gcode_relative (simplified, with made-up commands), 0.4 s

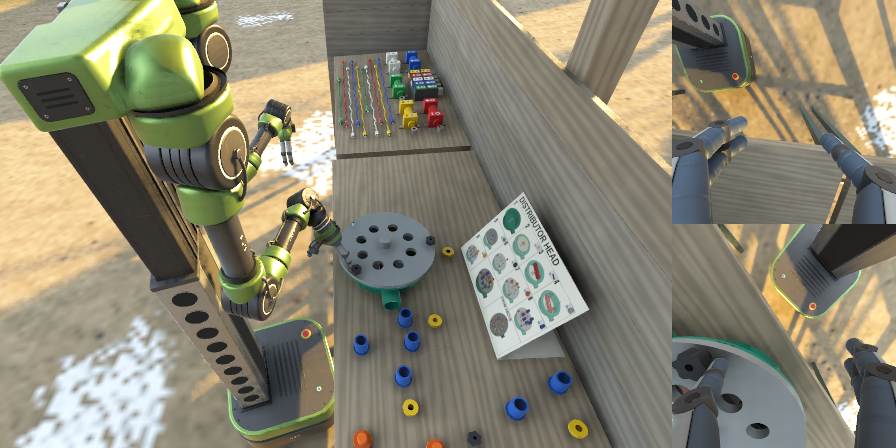R 299 6 940, 0 0 -100, -75 67 0, 126, tips 0 -72 147, 12 74 147, -12 74 147. L 263 491 1037, 0 0 -100, 22 98 0, 79, tips 0 49 145, 12 -47 147, -12 -48 147. Base. Camera 180 -748 1888, 13 68 -72, 96 -26 -7

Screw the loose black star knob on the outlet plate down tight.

T1 G91 G1 X9.9 Y1.4 Z0.2
T1 M100 (thumb) 0.0 -2.7 -1.9
T2 G91 G1 X0.2 Y0.5 Z-0.3 A0.0 B0.0 C0.0 S79.8
